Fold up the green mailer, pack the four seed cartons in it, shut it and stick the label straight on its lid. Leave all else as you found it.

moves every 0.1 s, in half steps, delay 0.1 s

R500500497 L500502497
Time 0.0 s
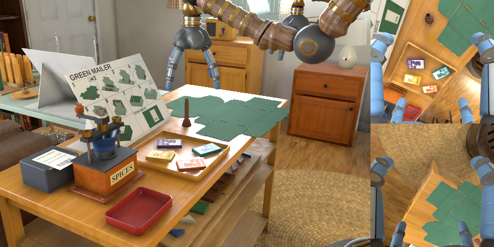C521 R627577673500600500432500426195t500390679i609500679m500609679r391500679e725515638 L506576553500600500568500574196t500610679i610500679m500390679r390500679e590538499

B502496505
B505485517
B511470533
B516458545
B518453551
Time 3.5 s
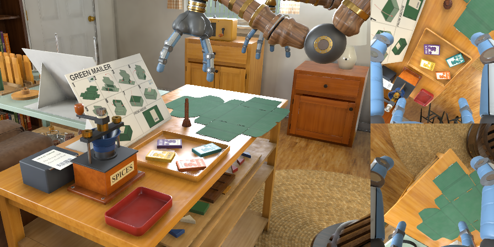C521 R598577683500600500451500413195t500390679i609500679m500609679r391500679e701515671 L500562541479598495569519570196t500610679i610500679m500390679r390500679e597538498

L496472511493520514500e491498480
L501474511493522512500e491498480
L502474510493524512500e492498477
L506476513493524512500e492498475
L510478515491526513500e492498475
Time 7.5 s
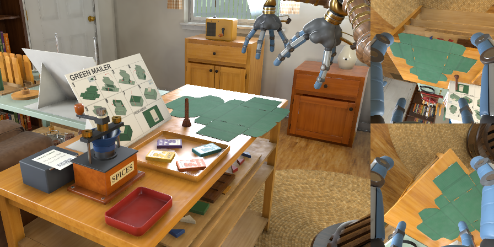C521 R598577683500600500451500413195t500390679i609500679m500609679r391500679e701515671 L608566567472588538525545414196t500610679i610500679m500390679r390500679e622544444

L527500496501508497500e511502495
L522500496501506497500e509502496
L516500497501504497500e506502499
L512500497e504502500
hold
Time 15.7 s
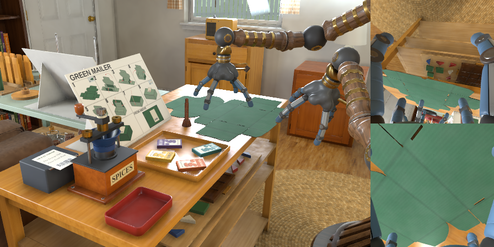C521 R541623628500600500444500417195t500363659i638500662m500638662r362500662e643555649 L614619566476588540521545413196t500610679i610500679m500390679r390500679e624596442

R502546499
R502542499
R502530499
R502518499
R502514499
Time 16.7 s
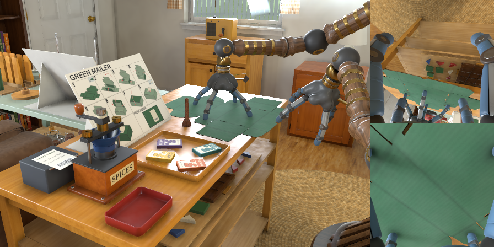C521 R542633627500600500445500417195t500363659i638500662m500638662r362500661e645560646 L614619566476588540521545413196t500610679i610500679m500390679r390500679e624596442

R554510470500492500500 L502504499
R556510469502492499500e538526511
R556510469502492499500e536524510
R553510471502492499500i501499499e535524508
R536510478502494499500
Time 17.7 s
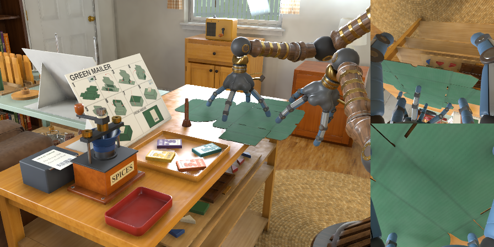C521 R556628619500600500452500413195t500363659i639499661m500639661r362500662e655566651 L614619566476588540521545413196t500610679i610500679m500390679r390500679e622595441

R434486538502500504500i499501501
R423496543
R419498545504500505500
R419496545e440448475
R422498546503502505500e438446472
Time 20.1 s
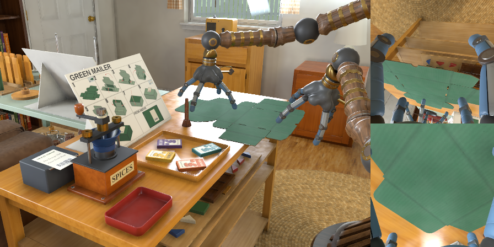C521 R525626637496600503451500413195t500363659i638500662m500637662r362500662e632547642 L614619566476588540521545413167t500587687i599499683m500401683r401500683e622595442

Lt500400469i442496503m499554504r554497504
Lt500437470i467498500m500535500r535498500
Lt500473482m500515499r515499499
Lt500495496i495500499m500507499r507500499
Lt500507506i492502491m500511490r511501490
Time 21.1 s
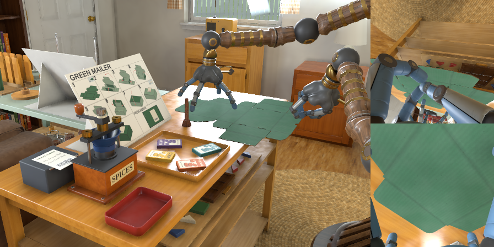C521 R525626637496600503451500413195t500363659i638500662m500637662r362500662e632547642 L614619566476588540521545413001t500490674i529500640m500470642r473499638e622595442

Lt500506502i504500494m500496496r495500497
Lt500506504m500498495
R502508499 L500520500m500499496r498500497e482490491
R504524498 L496554500m500500498e452472478
R505534497500502500500 L489576501500502500500e433462474
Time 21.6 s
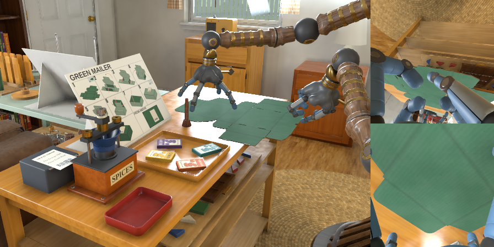C521 R525627637496600503451500413195t500363659i638500662m500637662r362500662e631547641 L613622567476588540522545413015t500500679i534500632m500465632r466500632e617593440

R504530498 L486580504503502501500e449470480
R502522499 L478562510506500504500
R504522498 L468534517512500507500
R504522498i497500501 L463506520514500507500
Ri497500502 L467484518512500506500
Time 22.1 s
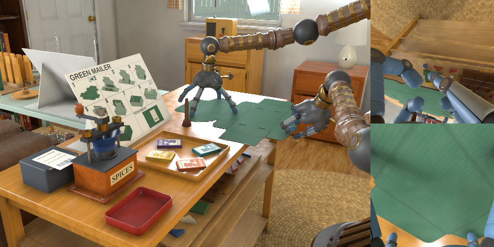C521 R525633637498600501450500413195t500363659i640500660m500637662r362500662e629547638 L607637570473585545519551416015t500500679i534500632m500466632r466500632e610588436

Ri497500502 L476458511509500505500
Rm500501499 L486428509t500501500e499502507
Ri497500502 L488410508t500500499e499510521
Rm500502499 L485406510501500502500t500501500e498516534
Ri496501502 L476408516t500499499e498522543
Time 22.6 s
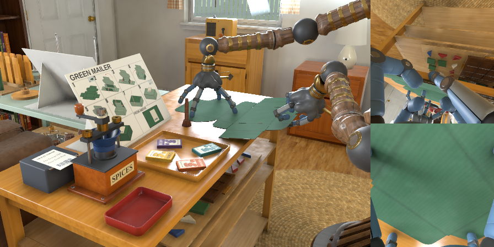C521 R525633636499600500450499413195t500363659i640500661m500637662r362500662e629547638 L601620573471582550518555419016t500502679i534500632m500466632r466500632e609589439

L469410519503500501500t500498499e500522555
L462414522504500503500e501524564
Ri496501502 L456418528t500497498e500524575
L448426531t500496498
L443434534504500503500t500496498
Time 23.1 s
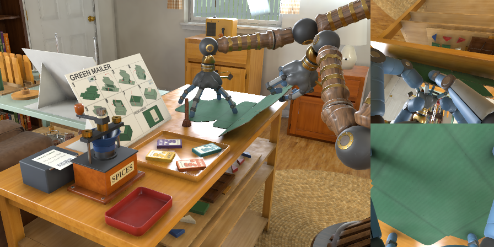C521 R525633636500600500451500413195t500363659i639500661m500639661r362500662e629546637 L591596579471581551517557420017t500502679i534500632m500466632r466500632e608595457

Rm501499500 L436442537
Rm501499501 L430448540504498505500t500496498e442480556
L425456542
L419464545
Rm501498501 L418472546504500503500t500497499
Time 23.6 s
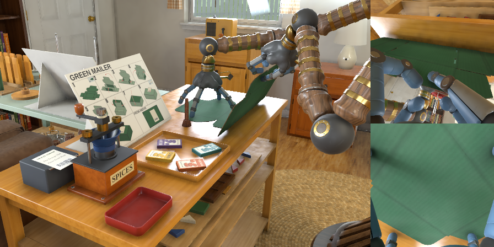C521 R525633636500600500451499413195t500363659i638500661m500639661r362500662e629547637 L572582589470580552517558420014t500499678i534500632m500466632r466500632e593589472

L416482546506500504500e445462519
L416492546t500498499e454464515
L414502547504498505500e461468516
Ri496502502 L416514546e470474516
L418526546504500503500e476480516
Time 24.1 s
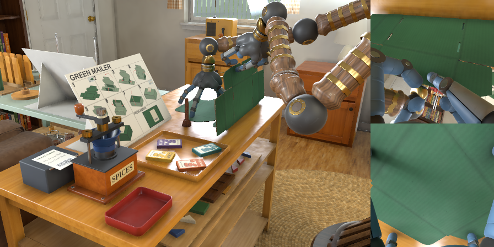C521 R525633636499600500451499413195t500363659i638500661m500638661r362500662e629547637 L549579603468578554516560422013t500498678i534500632m500466632r466500632e580579478

L433526536505500502500t500501500e484488512
L461518521
L499504498t500502501
L536490478
L562482466t500502501
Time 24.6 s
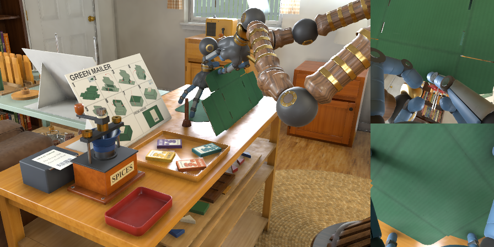C521 R525633636500600499451499413195t500363659i638500661m500638661r362500662e629547638 L539582608468577555516562423014t500499678i534500632m500466632r466500632e579579479

L571484462t500502501
L570490460e526520481
Rm501498501 L570494460e526520481
R501500502 L569500463495500498500e524518486
R501466502 L565506465491500495500e514510498
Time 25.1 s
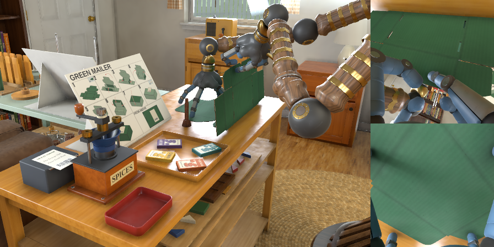C521 R525633636499600500451499413195t500363659i638500662m500638662r362500662e629547638 L557578598467576556515563423015t500500679i534500632m500466632r466500632e588585474

R504434505 L562512468488500493500
R516416510i501500499m499501499 L562516468488500493500
R533418518501500502500i503499498m499502499 L562520468491500495500
R550424527i504499498 L562524466492500497500t500499500
R564430536497500499500e545494558 L558528468e535520486
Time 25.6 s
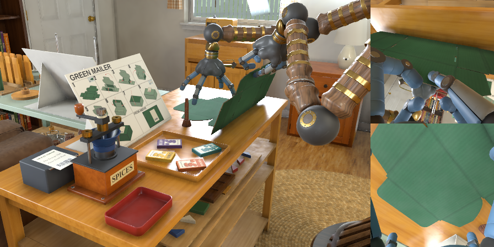C521 R530615639496600503450500413195t500363659i635501663m500637662r362500662e638547651 L573582589471582550518556419016t500501679i534500632m500466632r466500632e595590472

R572434541496500497500 L555532472494502496500e536518483
R574436545 L552522473494500496500e530514488
R573438543497500495500 L543500475494500496500e510506502
R573440543 L533478480
R573438543e549468557 L522464490495500498500e460480528
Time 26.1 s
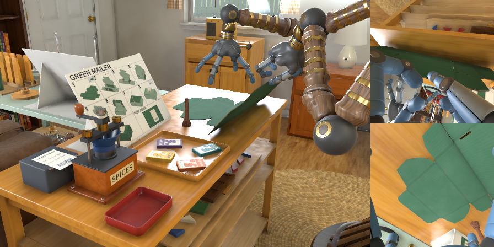C521 R548597650496600502450500413195t500363659i638500662m500638661r362500662e654546666 L586585581473584546519552417015t500500679i534500632m500466632r466500632e601593470

R573438543497498495500e552434573 L503458501495500498500e423456530
R576436544e555412578 L479456512496500495500e395430521
R578438538497500495500e562406575 L459458521496500497500e387414514
R583442530e567404566 L451466528496500497500e396406505
R592450516e573416556 L449480528e414414496
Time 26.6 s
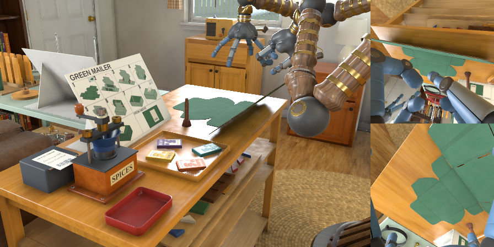C521 R569580661498600502451500413195t500363659i638500662m500638661r362500662e672526685 L581574584474587543520548415015t500500679i534500632m500466632r466500632e576575476

R597460499496500497500e576436544 L450494526499502498500e438430490
R600474482e574468531 L456514523499502498500e455444484
R601482470e571474524 L462536518499500498500e478466482
R600490464e570466522 L485548505499500498500e502500481
R598492460498500496500e566474518 L526544481e523524478
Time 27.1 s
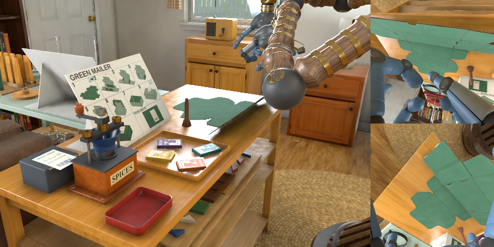C521 R595572658498600501450500413195t500363659i638500662m500638661r362500662e695514695 L570577591476588540521545413015t500500679i534500632m500466632r466500632e566563472

R581494466 L560538463
R542496482 L569538459
L565546460
L558554464
L555558467e535526466
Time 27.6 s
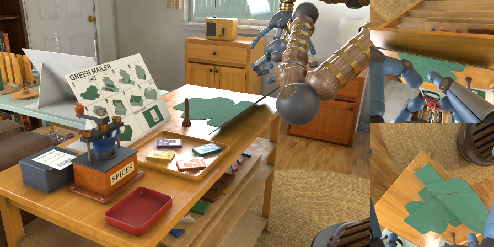C521 R608571653499600500450500413195t500363659i638500662m500638661r362500662e702514696 L585588582476588541521546414015t500500679i534500632m500466632r466500632e577574463

L553560468e531518463
L550564470
L545570474
R498506486 L538574478
R491518458 L533578480
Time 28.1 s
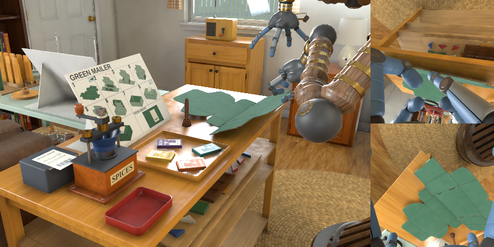C521 R608571653500600500450500413195t500363659i638500662m500638661r362500662e701514696 L598606575476588541521546414015t500500679i534500632m500466632r466500632e585579452

R484528434 L525576482
R483532426 L516566486
R482532429e447518485 L511556490
R485532430e446516484 L511552495
R489524443e458514487 L509542496
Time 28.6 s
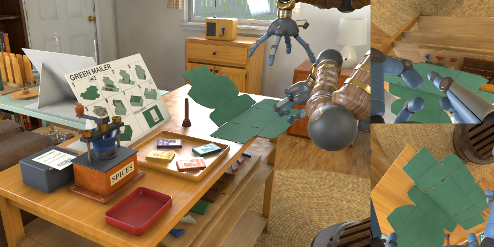C521 R604579636500600500450500413195t500363659i638500662m500638661r362500662e688519693 L603624572476588541521546414015t500500679i534500632m500466632r466500632e589579445

R494512469 L505522496
hold
hold
hold
Rt500505505i496500503m500496503r503500502
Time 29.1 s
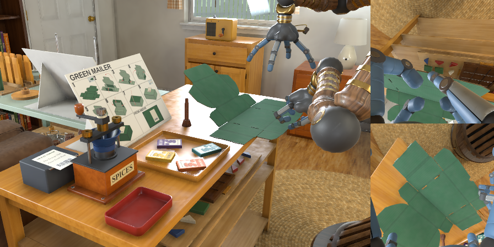C521 R602581630500600500450500413195t500363659i638500662m500638661r362500662e686520692 L604628571476588541521546413015t500500679i534500632m500466632r466500632e590579444

Rt500537523i480501514m500479514r523501515
Rt500576531i437503529m500437529r563502528
Rt500609520i417504527m499414526r583503526
Rt500621487i411504514m499410514r588503513
Rt500592472i442502502m499442502r557502502
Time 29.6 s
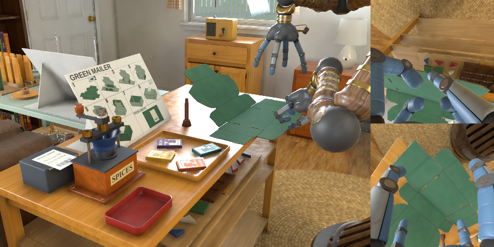C521 R602581630500600500451500413100t500454691i576504691m500574690r425502690e686520692 L604628571476588541521546413015t500500679i534500632m500466632r466500632e590579444

Rt500552474
Rt500517488i490500498
Rt500509492
R496510497500506500500 L504504498500502500500
R487528495500520500500t500504497 L508506494500504500500
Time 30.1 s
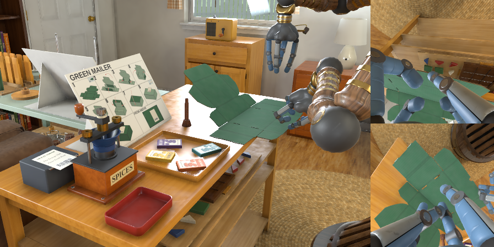C521 R602581630500600500450500413000t500525663i532505689m499534690r468504689e685521691 L604628571476588541521546413015t500500679i534500632m500466632r466500632e589579444

R478542495500532500500 L511508490500508500500
R474546497500536500500t500504497 L511508490500508500500
R474546497500534500500 L510510493500508500500
R474546497501534502500t500504496 L510516498
R473546495501534502500 L509522500500502500500
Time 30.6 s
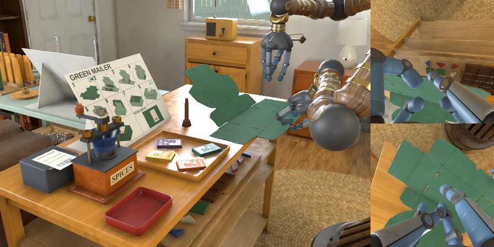C521 R596593630501600500427500431000t500526662i532505689m499535690r468504689e681530687 L606630570479588542515545412015t500500679i534500632m500466632r466500632e588577442

R475544494501534502500t500503497e482526484 L508524503
R476544496501536502500 L505524506
R475546499501536502500t500502498m500498499 L502520508503500501500
R476548496500534500500 L496516511505500502500
R473550495500534500500 L493512512505500502500
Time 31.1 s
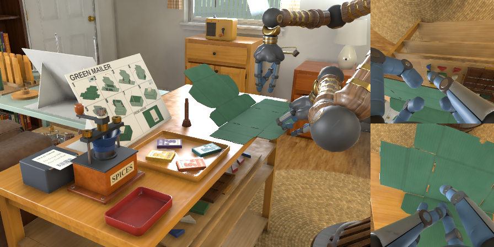C521 R588605629500600500409500459000t500526662i532505689m499534690r468504689e676539682 L607635572479588543514546413015t500500679i534500632m500466632r466500632e589578443

R476558496501530502500t500501499 L491508513506500504500
R483570497501524502500m500501501e492534479 L489506514506500504500
R490572498501516502500e496532482 L489506514506500504500
R497562499t500504496m500499500e502528486 L489502514506500504500
R502546499m500496499e504520489 L488502512508500503500
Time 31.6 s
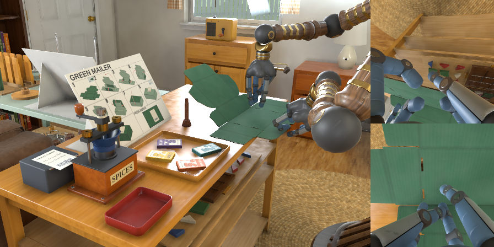C521 R583622628501600500402501481000t500526662i532505689m499537691r468504689e674548677 L604637576476585547513551415015t500500679i534500632m500466632r466500632e590579443

R502532499t500504496 L488502512508500503500
R504524498t500505496m500497500 L489492510506500504500
R506524499i498501500m500497500 L494468507
R504524500t500501499i498500500r501500500 L497452504t500501500
Rt500502497i498500500m501497499 L494446505t500501500
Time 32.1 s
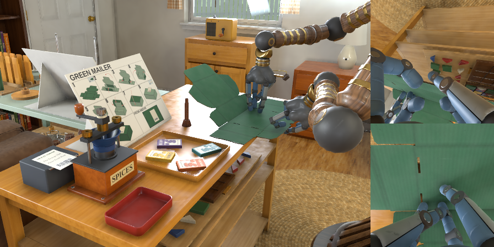C521 R583625628498600500402498481000t500527661i532506689m499534690r468504689e676549677 L601632579474582551512555418016t500502680i534500632m500466632r466500632e589578443

Rt500502497i500500501m501497499 L488448508t500499499
Rt500500499 L480450514t500495497
Rm501496499r500499500 L473456517
Rt500501499i502500500 L466462523
Ri503500500m500495498 L462470527
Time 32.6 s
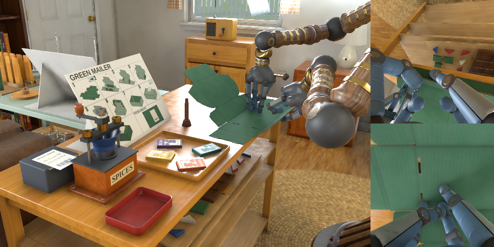C521 R583625628499600499402499481000t500525662i531505690m499534690r469504689e676549677 L596620582475582551512555418021t500506681i534500632m500466632r466500632e585577448

Ri504500501 L456480529t500492496
Ri502500500 L453492531
Ri501499500m500498499 L453502531t500491495
Ri502499500m500499500 L460508528t500490495
Rm500500499 L475508518t500491495
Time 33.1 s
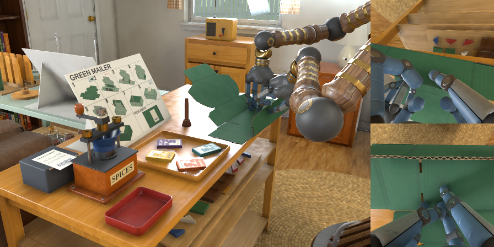C521 R582626629499600500402499481000t500526661i529507689m499532689r470504689e675549677 L585616590475582551512555417016t500501679i534500632m500466632r466500632e581575454

Rm501501500r498498501 L498504496
Ri505498500 L527498463t500497498
Rt500501499i506497500m500499500 L539498433t500500501
Ri506497500m500498500r497498501 L532510418t500502501
Rt500502499i507497500 L515524415
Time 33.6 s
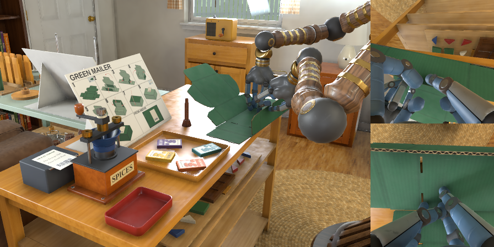C521 R582626628499600501402499481000t500527661i528507689m499533689r470504689e675549677 L589616581474582552512556418009t500494676i534500632m500466632r466500632e585574442

Rm500497500r496498501 L497530415499504498500
Ri509496500m501496500r495498501 L486528423499512498500t500505503
Rt500501499i510496500m500495499 L477520438497524499500t500505503
R506524499i511496501m500498500r495498501 L473514448497534499500
Rt500501499i514497502 L469510453499540498500
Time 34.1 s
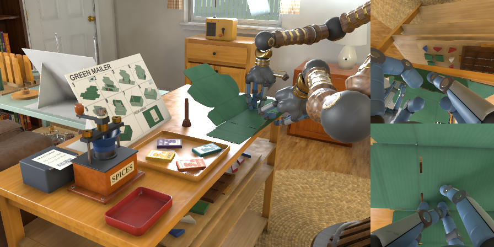C521 R582625628498600501402498481000t500527661i533505688m499533689r469503690e675549677 L586622562481582554501555417014t500499678i534500632m500466632r466500632e582555420

Rt500503497i505498501m499498500r494499501 L462504463499534498500
L452494483499522498500
Ri503499502 L447484510500512500500
Rt500503496i502500502m499499500 L449476528500506500500
Ri502500502 L460474541497508499500
